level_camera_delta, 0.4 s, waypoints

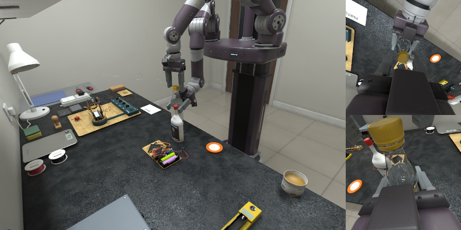R -21 420 850, -60 33 -73, -77 0 64, 63. L -9 306 864, 0 100 -1, 83 -1 -56, 56. Camera 1286, -3 47 88, 100 7 0

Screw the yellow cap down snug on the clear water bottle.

R500499500500500500483 L500483499499498500500
